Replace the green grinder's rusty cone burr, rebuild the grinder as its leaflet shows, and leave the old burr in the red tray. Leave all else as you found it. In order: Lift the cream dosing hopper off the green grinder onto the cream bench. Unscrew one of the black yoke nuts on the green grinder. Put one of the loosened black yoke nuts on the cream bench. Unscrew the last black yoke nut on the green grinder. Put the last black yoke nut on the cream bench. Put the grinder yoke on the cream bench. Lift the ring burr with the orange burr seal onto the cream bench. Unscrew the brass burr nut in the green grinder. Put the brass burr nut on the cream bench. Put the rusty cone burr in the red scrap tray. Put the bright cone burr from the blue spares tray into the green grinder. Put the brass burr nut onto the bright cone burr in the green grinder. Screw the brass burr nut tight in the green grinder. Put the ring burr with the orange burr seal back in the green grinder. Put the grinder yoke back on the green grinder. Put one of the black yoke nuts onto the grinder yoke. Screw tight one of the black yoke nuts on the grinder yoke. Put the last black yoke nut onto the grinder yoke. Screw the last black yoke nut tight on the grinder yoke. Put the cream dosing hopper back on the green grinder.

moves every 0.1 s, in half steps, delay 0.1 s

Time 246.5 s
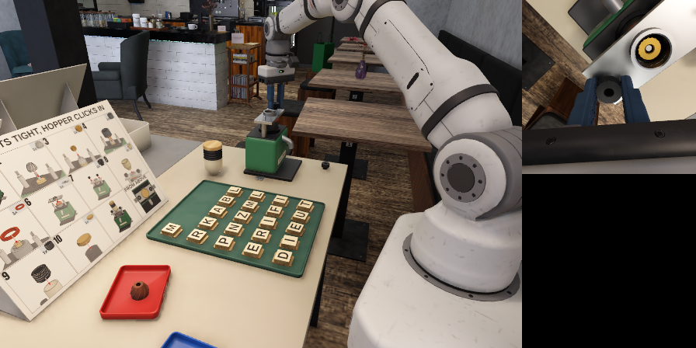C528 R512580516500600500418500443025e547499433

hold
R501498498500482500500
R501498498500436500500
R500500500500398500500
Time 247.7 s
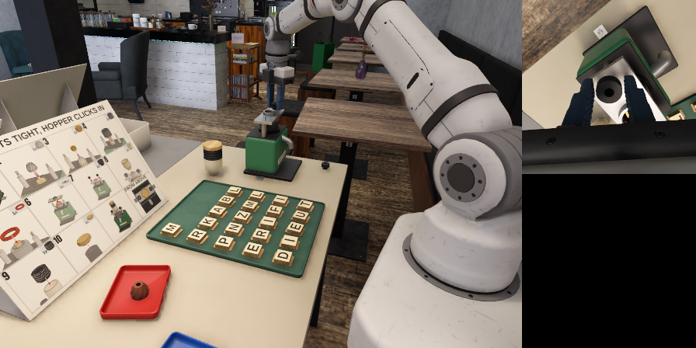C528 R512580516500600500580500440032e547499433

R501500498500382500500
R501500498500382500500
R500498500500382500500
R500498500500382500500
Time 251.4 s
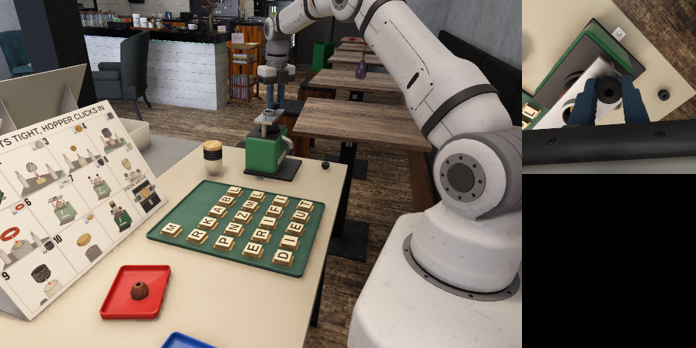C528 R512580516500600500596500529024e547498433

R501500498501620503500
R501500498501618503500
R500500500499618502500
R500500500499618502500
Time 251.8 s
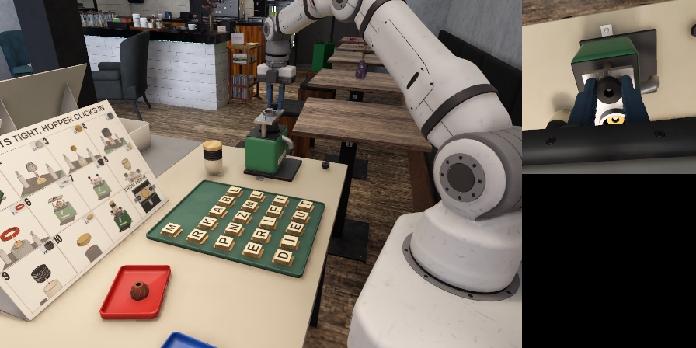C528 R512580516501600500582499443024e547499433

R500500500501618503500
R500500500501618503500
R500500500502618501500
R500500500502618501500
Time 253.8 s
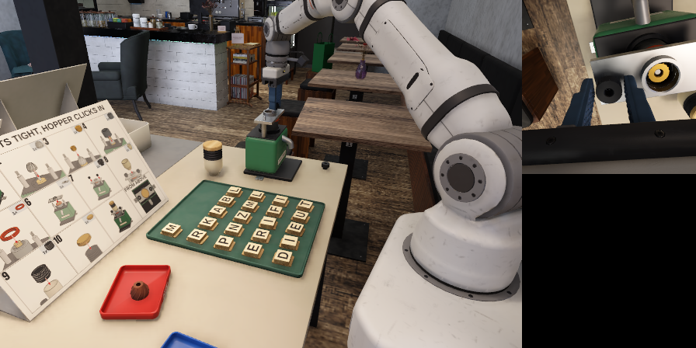C528 R512580516500600500480500402031e547499433

R501500498500384500500
R500498500500384500500
R500498500501384498500
R500500500501384498500
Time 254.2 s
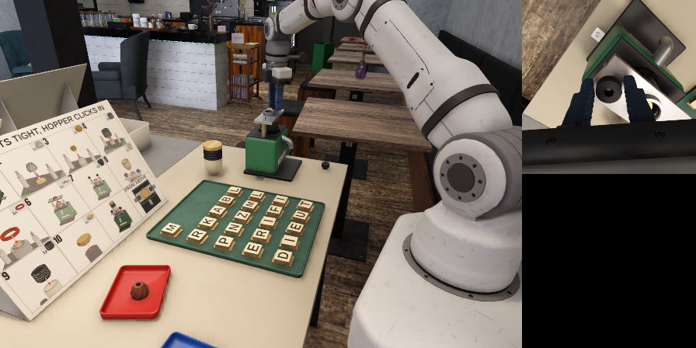C528 R512580516500600500562500422031e547498432

R500500500500384500500
R502500501500386500500
R502500501500386500500
R501498498501384498500
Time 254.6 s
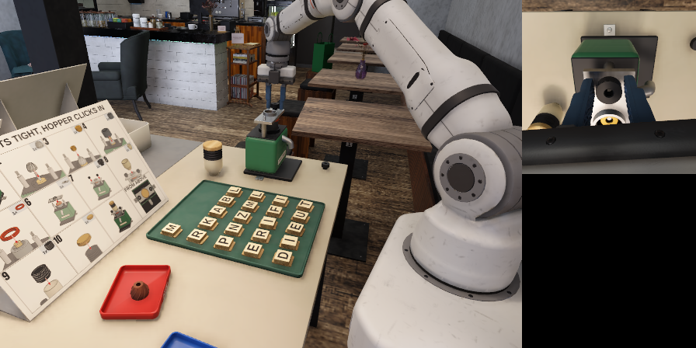C528 R512580516500600500600500498031e547498433

R500500500501384498500
R500500500500384500500
R500500500498384499500
R500498500501384498500
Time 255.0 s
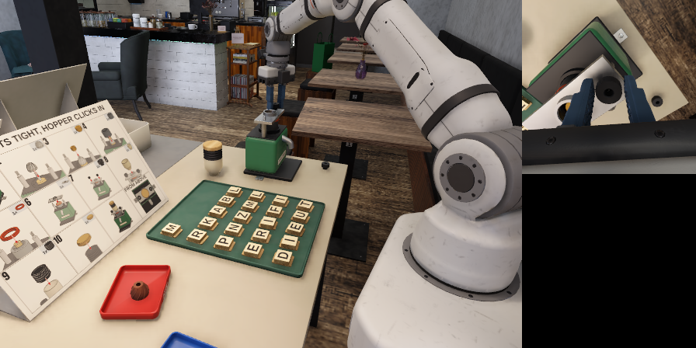C528 R512580516500600500566501576031e547499433

R500500500501384498500
R501500498500384500500
R501500498500384500500
R500498500501384498500
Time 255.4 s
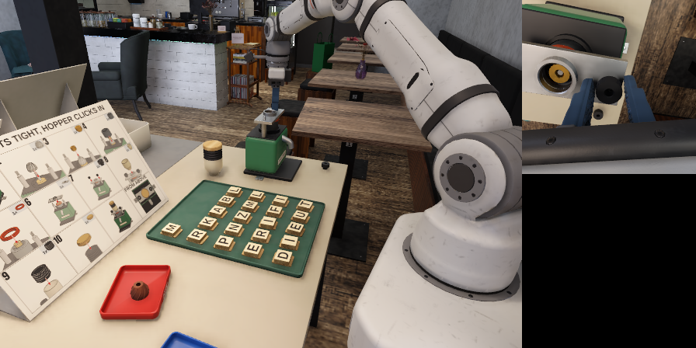C528 R512581516500600500483500599031e547498433

R500498500501384498500
R500500500500384500500
R500500500500388500483
R500500500500424500500
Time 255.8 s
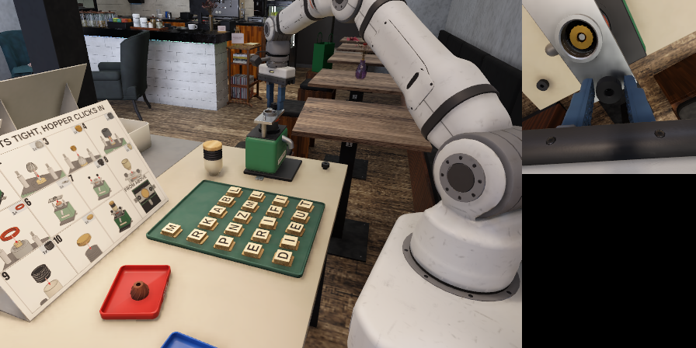C528 R512580516500600500414500551031e547499433

R500500500500470500500
hold
R500500500500502500500
R500500500500536500500
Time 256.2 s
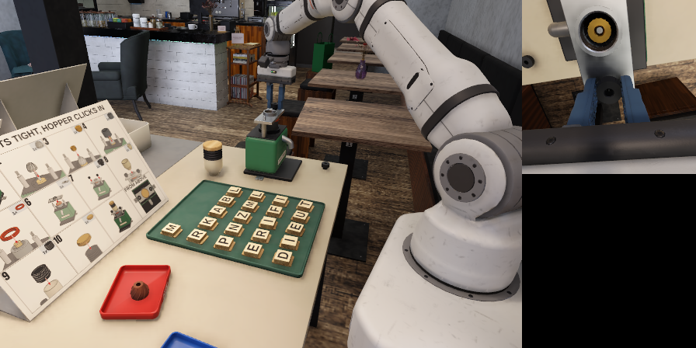C528 R512580516500600500408500540024e547499433

R500500500500580500500
R500500500500604500500
R500500500500608500500
R500500500500608500500
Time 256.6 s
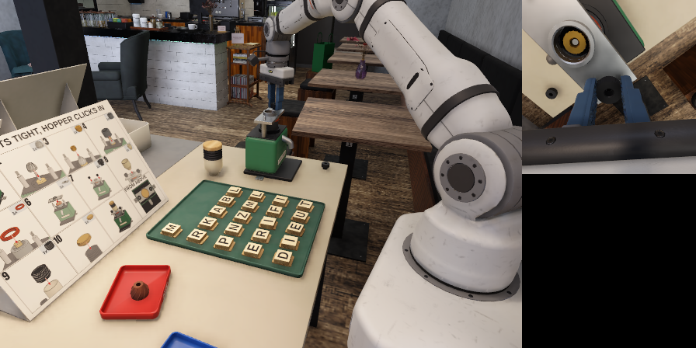C528 R512580516500600500455500589024e547499433

R500500500500608500500
R500500500502608501500
R500500500502608501500
R500500500501608503500
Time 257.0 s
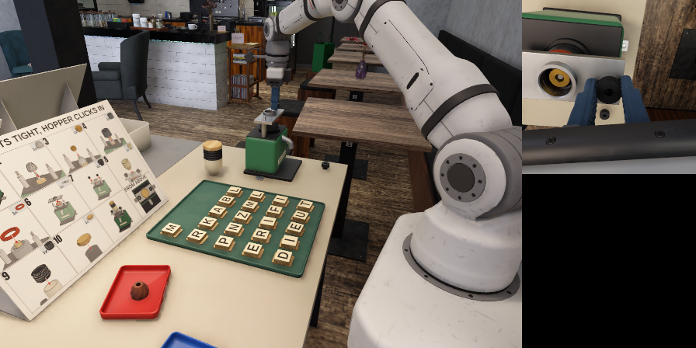C528 R512580516500600500535500594024e547499433

R500500500502608501500
R500500500500608500500
R500500500500608500500
R500500500499608502500
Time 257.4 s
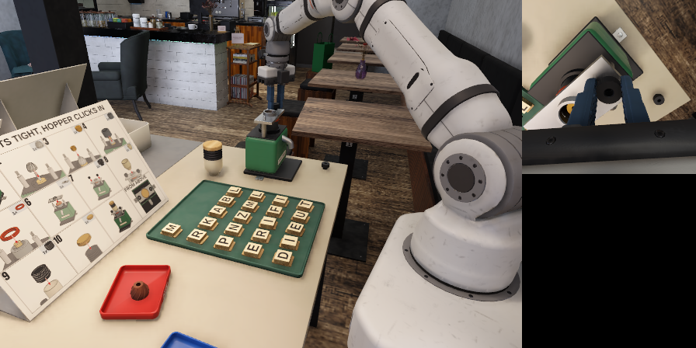C528 R512581516500600500592500539024e547499433

R500500500499608502500
R500500500499608502500
R500500500501608503500
R500500500501608503500
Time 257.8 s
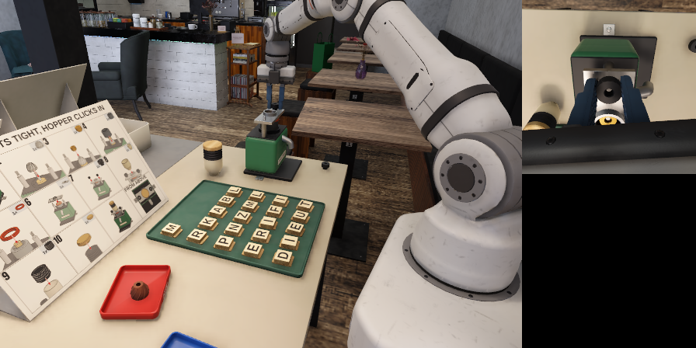C528 R512581516501600500591499459024e547499433

R500500500501608503500
R500500500501608503500
R500500500502608501500
R500500500502608501500
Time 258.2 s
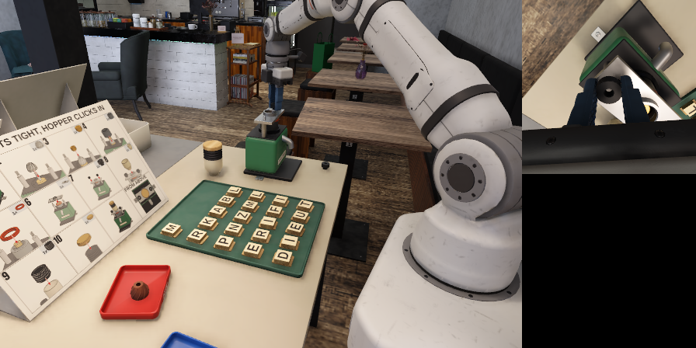C528 R512581516501600500533499405024e547499433

R500500500502606501500
R500500500502590501500
R500500500502570501500
R500500500502560501500
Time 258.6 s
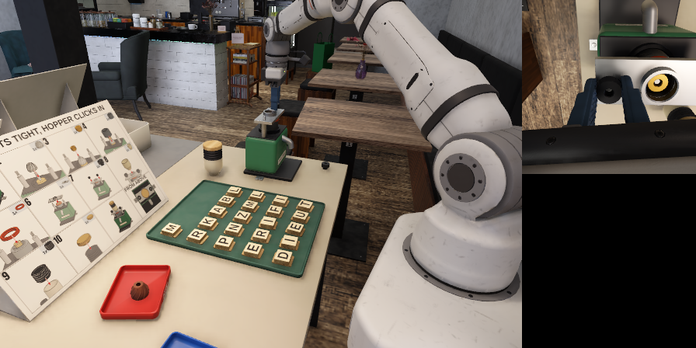C528 R512581516500600499467500406024e547499433

R500500500502556501500
R500500500502538501500
hold
R500500500500506500500
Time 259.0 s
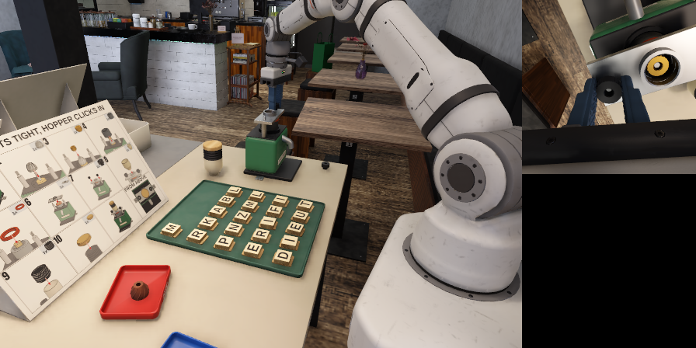C528 R512581516500600500444500417025e547498433

hold
R500500500500504500517
hold
R500500500500502500500
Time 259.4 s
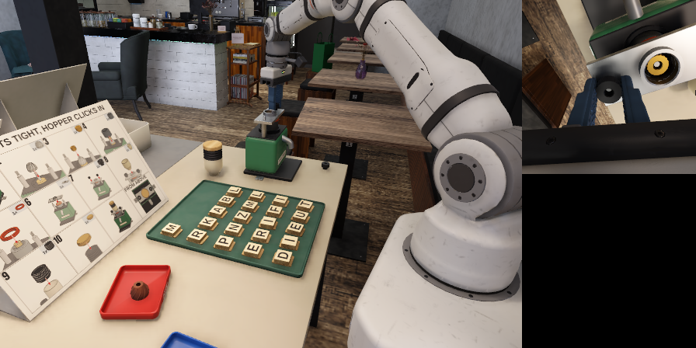C528 R512581516500600500443500418031e547499433

hold
R501498498
R501486498
R503470499500498500500
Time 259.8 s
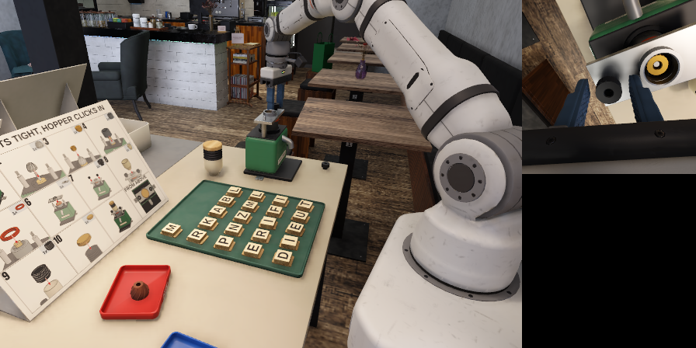C528 R512580516500600500443500418042e547498432

R512464497500482500500
R526468492500462500500
R536480488500438500500
R544490487500420500500
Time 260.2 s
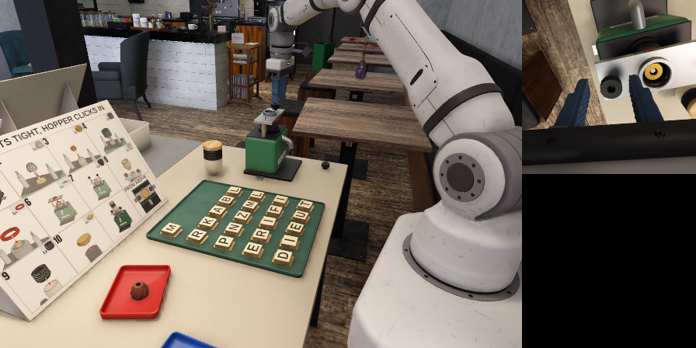C528 R517573514500600500468500405042e550493430

R547502485501412498500
R550512484501410498500
R554528484500412500500
R554548484498416499500
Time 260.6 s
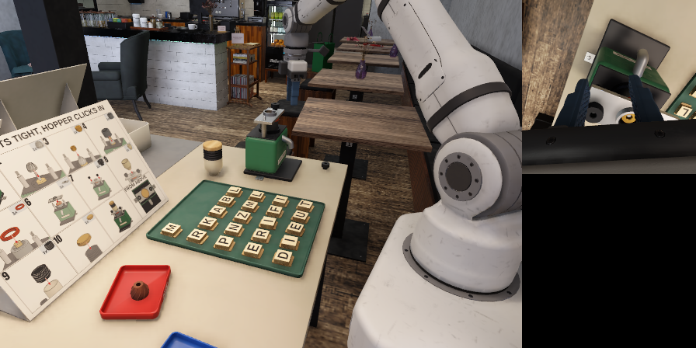C528 R528576511500600500533501406042e556487427

R552558484499414497500
R544560486501412498500
R546564486500410500500
R549570485500410500500
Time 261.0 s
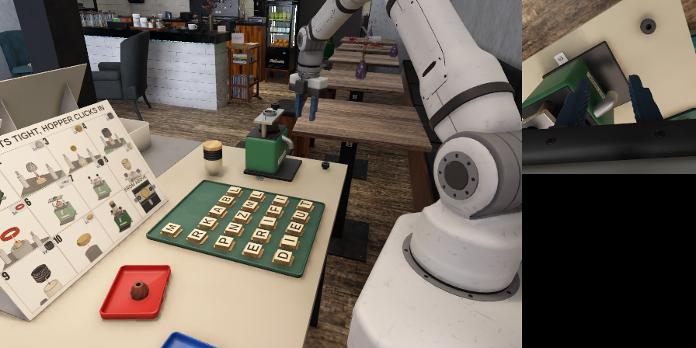C528 R539590508500600500584500446042e560487428

R552574484500410500500
R550574484501410498500
R549570485501414498500
R544564486501420498500
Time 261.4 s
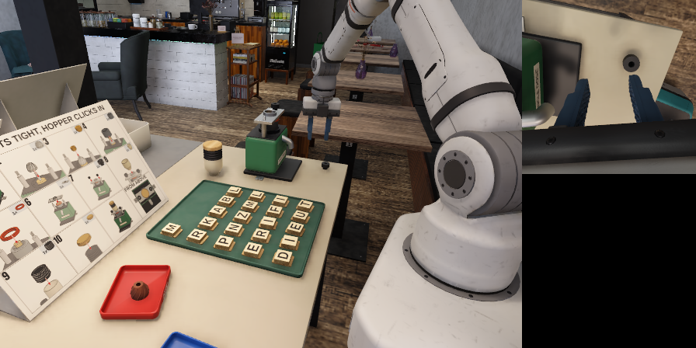C528 R550606504500600500599500510042e564490432

R536550488500438500500
R523534493500458500500
R512518497501478498500
R505506498501492498500
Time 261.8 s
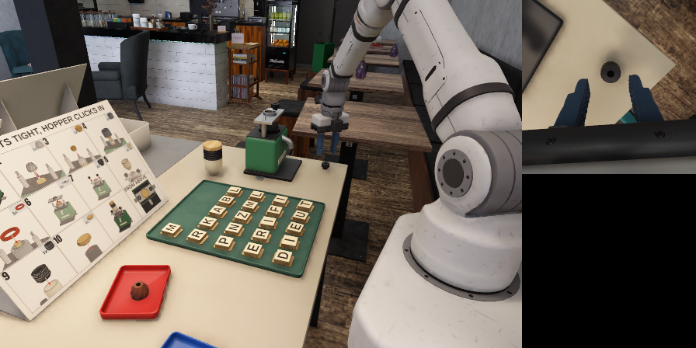C528 R555614503500600500590500544042e566493434

hold
R500498500
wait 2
R500512500
R501526498
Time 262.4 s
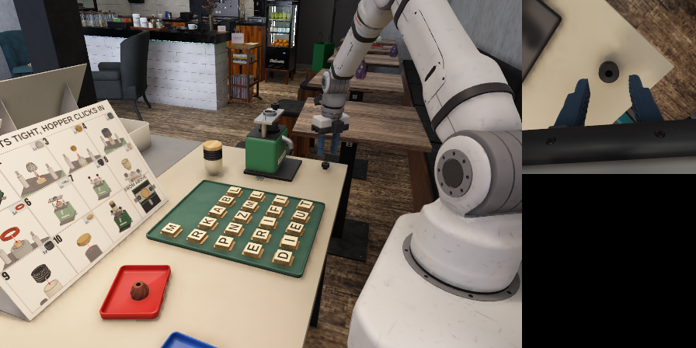C528 R556614503500600501590500544042e566493435

R501540498
R501544498
R501538498
R500528500
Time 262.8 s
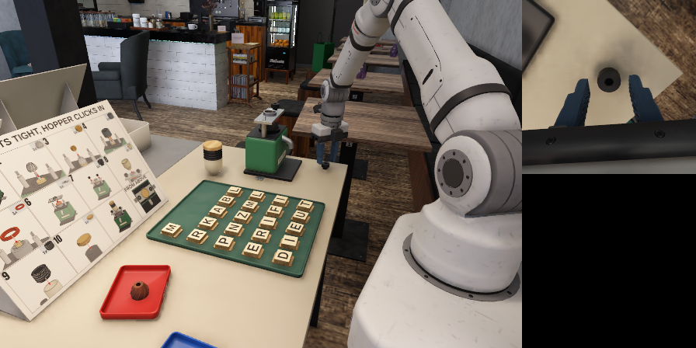C528 R556623502500600500590500544042e566498438

R500516500
hold
hold
R501498498500500500473
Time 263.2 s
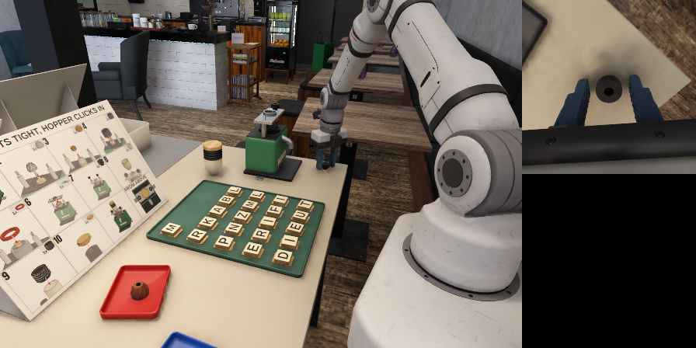C528 R556626502500600501590500544042e566499439

hold
R500500500
hold
hold
hold
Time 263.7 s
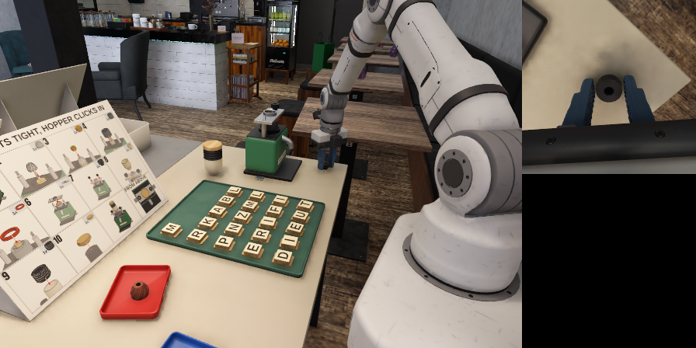C528 R556626502500600501590500544025e566499439

hold
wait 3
R500482500
R496462498
R485438495
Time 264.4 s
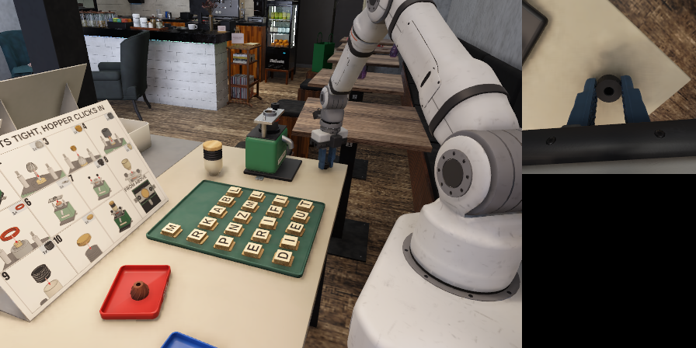C528 R556623502500600501590500544025e566497437

R472422494
R464410492498498499500
R459408489
R452410489499498502500
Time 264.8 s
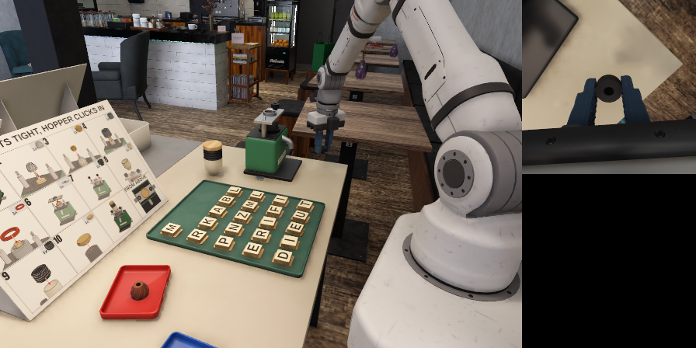C528 R549606501500600500590499545025e563487429

R446414488
R436422485500498500500
R426430483
R421436480500496500500
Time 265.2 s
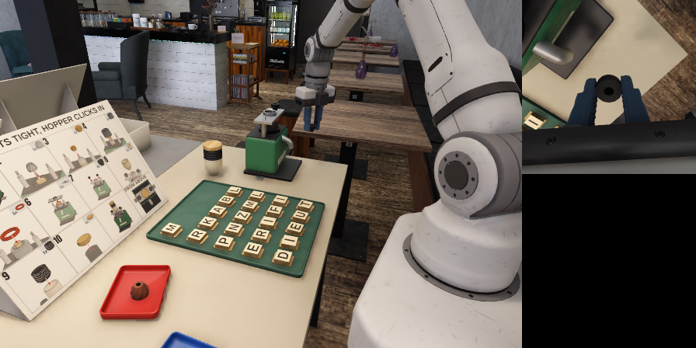C528 R536588498500600501589500546025e558480420

R418440481
R416446481499496502500
R413456479
R413470479500498500500
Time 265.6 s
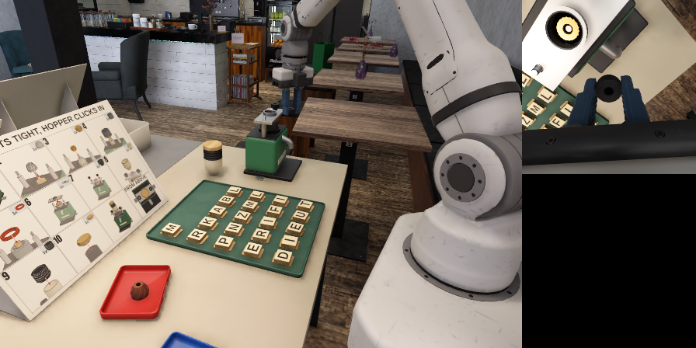C528 R518575493500600500588500548025e551477415

R420486482500498500500
R448508489
R478522496
R494516499
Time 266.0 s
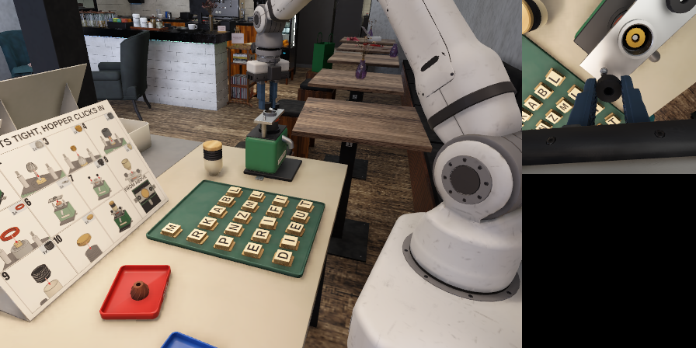C528 R504574490500600500587500549025e546480415

hold
hold
hold
R503506499
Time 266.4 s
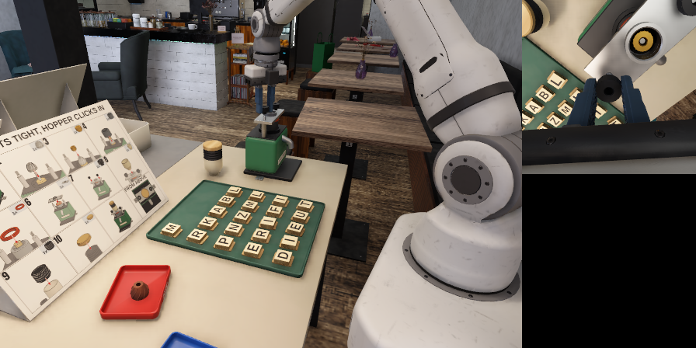C528 R504576490500600500587500549025e546480415

R501512498
R500516500
R500514500
R500514500
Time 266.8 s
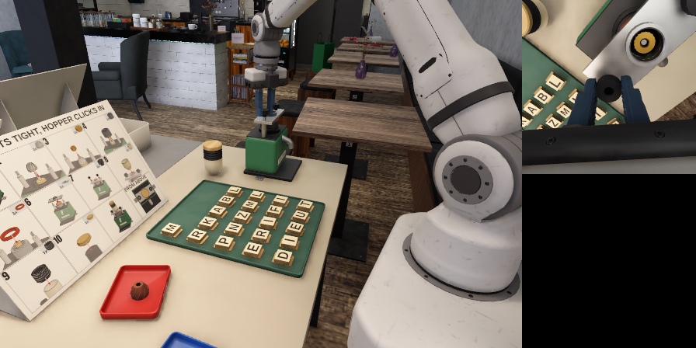C528 R504579490500600500587500549025e545481416

R500512500500506500500
R500508500500546500500
R500506500499588502500
R500506500499606502500
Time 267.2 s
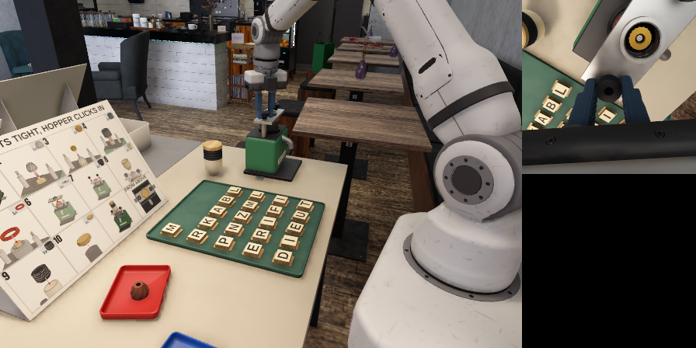C528 R504579490500600501598500518025e545481416

R500506500499610502500
R500506500499612502500
R500506500499612502500
R502506501499612502500
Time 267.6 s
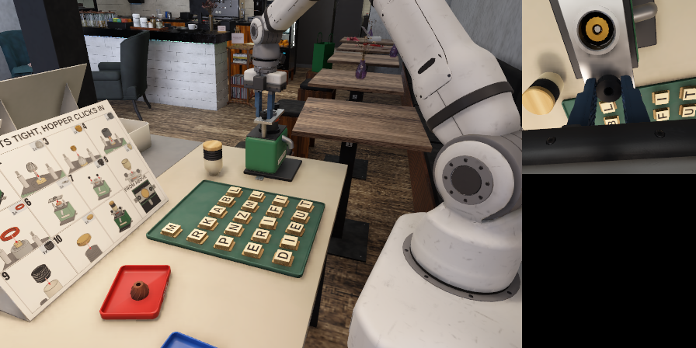C528 R504580490501600500579500439025e545481416

R502506501499612502500
R502506501501612503500
R502506501501612503500
R502506501499612502500
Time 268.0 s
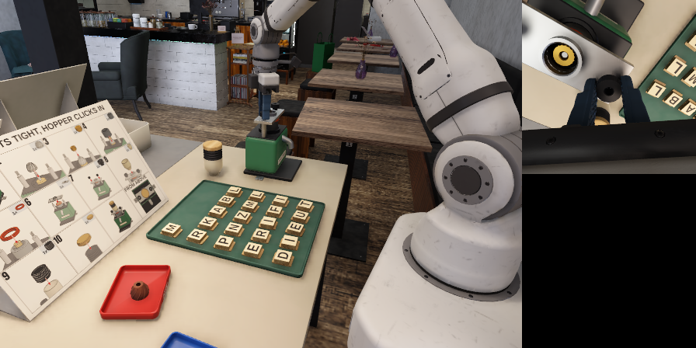C528 R503580490500600500508500400025e545481416

R502506501500612500500
R502506501500612500500
R503506499500604500500
R503506499500566500500
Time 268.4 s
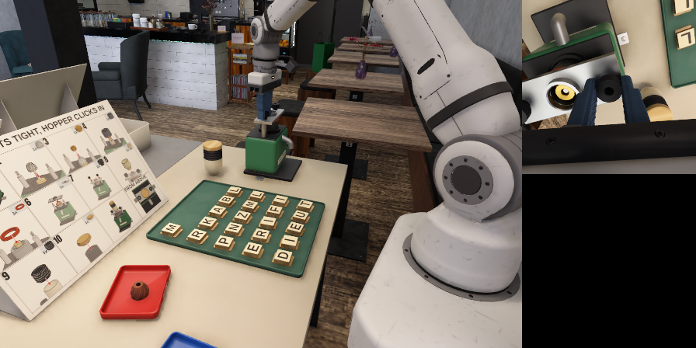C528 R504580490500600500433500426025e545482416

R503506499500524500500
hold
R501506498500502500500
hold
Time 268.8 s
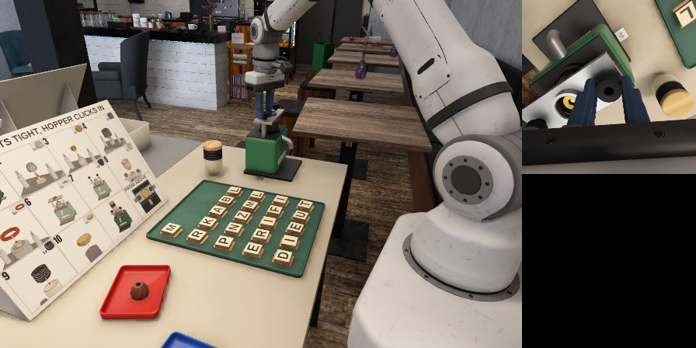C528 R504580490500600500425500433025e545482416

hold
R500500500
hold
hold
hold
R500500500500500500515
R500500500500500500507
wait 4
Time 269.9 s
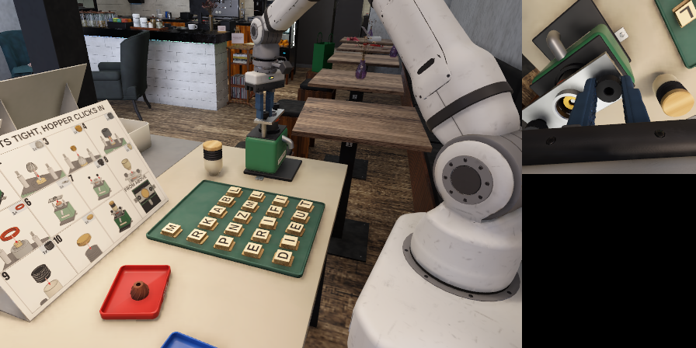C528 R504580490500600500425500434030e545482416

R500500500500496500500
R501502498500460500500
R503504499500414500500
R503502499500388500500
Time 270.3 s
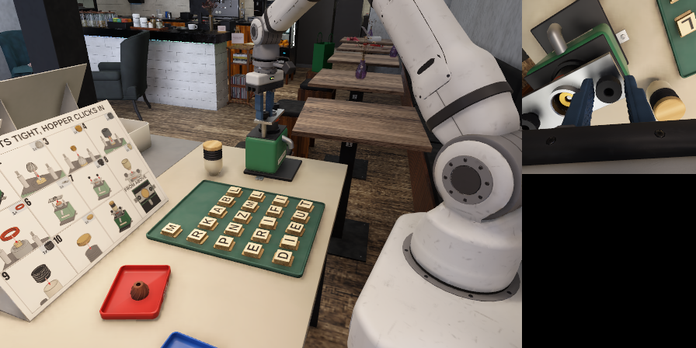C528 R504580490500600500450500413032e545482416

R501500498500382500500
R500498500500382500500
R500496500500382500500
R500498500500382500500
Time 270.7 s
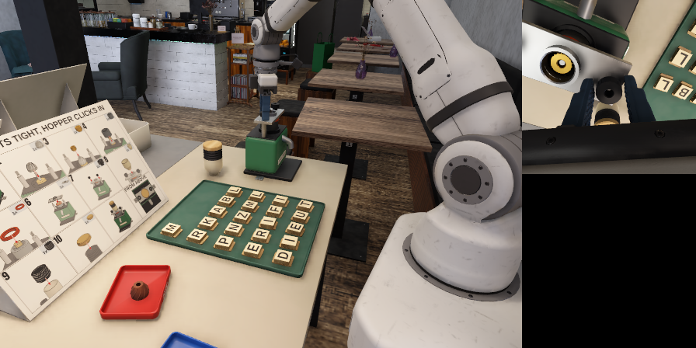C528 R504580490500600500536500407032e545481416

R501498498501382498500
R501500498501382498500
R500500500500380500500
R502500501500380500500
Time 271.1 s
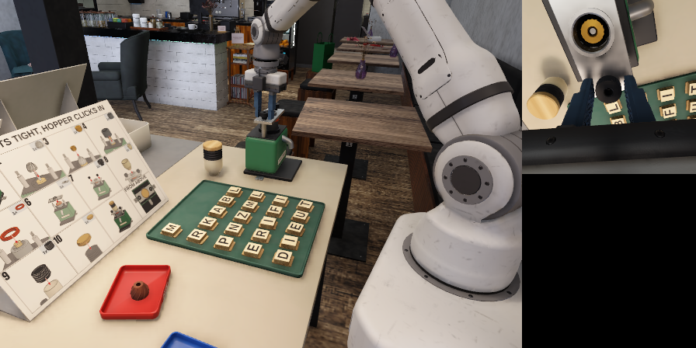C528 R504580490500600500596500471032e545481416

R502500501500382500500
R500500500501382498500
R500500500501382498500
R500500500500382500500
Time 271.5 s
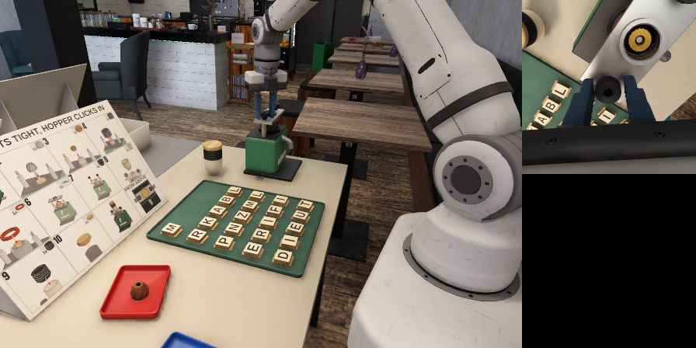C528 R504580490500600500583500556032e545481416

R500498500500382500500
R500498500501382498500
R500500500501382498500
R500500500501382498500
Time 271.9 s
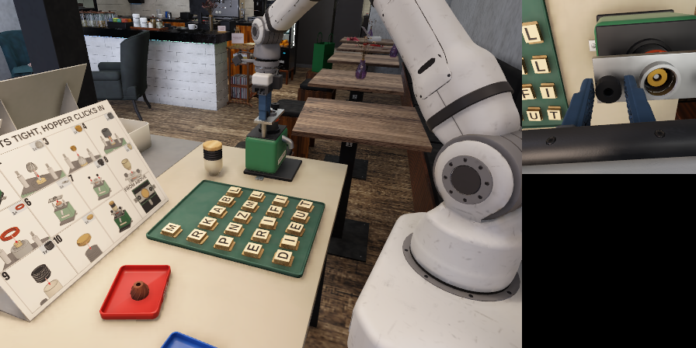C528 R504580490500600500508500600032e545481416

R500500500500382500500
R501500498500382500500
R501500498500382500500
R500498500501382498500
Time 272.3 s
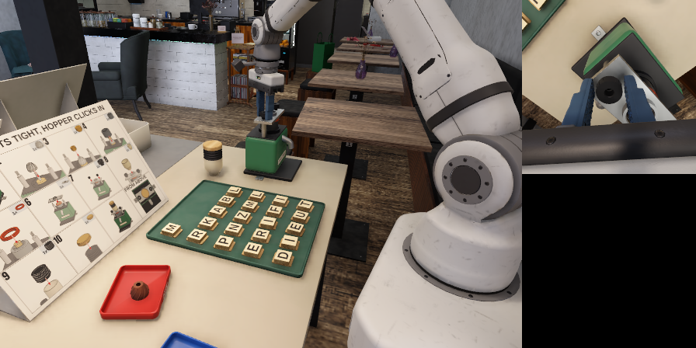C528 R504580490500600500427500568032e545481416

R500498500501382498500
R500500500500382500500
R500500500500384500483
R500500500500422500500
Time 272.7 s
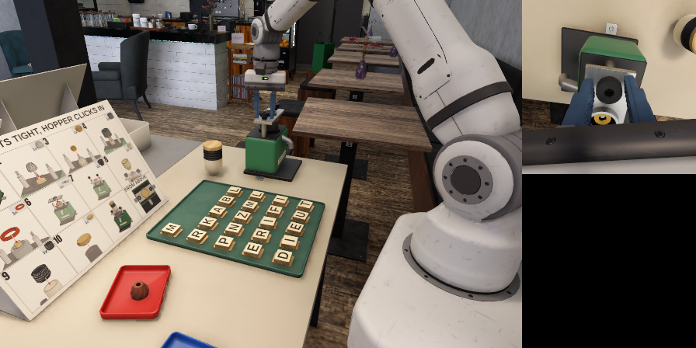C528 R504580490500600500401500486032e545481416

R500500500500470500500
R500500500500494500500
R500500500500502500500
R500500500500540500500
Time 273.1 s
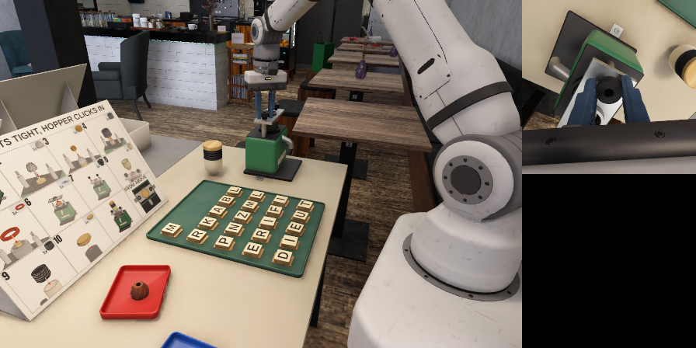C528 R504580490500600500404500473025e545481416

R500500500500588500500
R500500500500612500500
R500500500500618500500
R500500500499620502500
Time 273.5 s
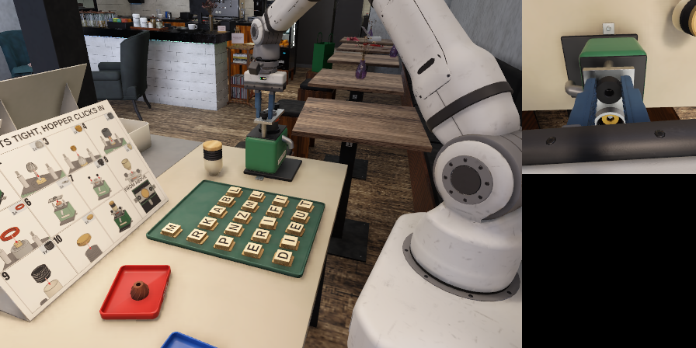C528 R504580490500600500412501547025e545482416

R500500500501618503500
R500500500502618501500
R500500500500618500500
R500500500501618503500
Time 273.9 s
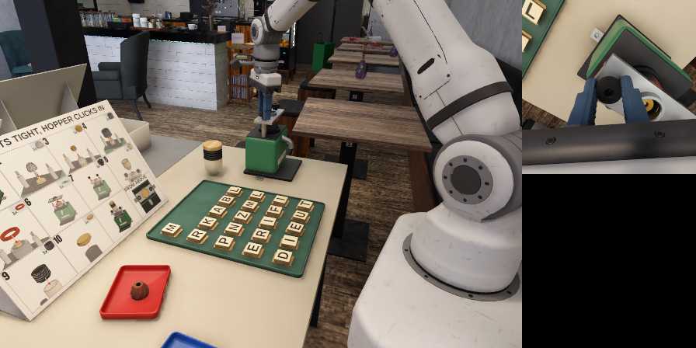C528 R504580490500600500482501598025e545482416

R500500500502618501500
R502500501500620500500
R502500501500620500500
R500500500500618500500
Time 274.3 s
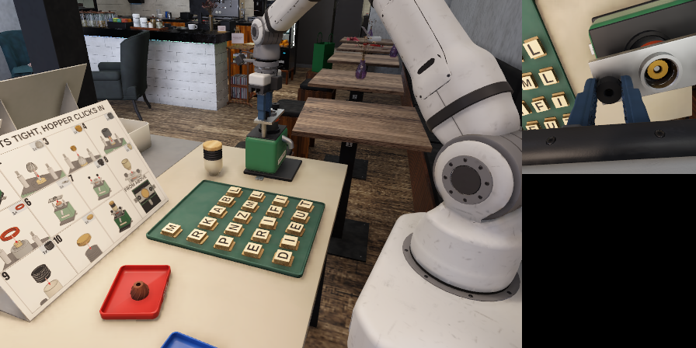C528 R504580490500600500566500575025e545481416

R500500500499618502500
R500500500499618502500
R500500500500618500500
R500500500502618501500
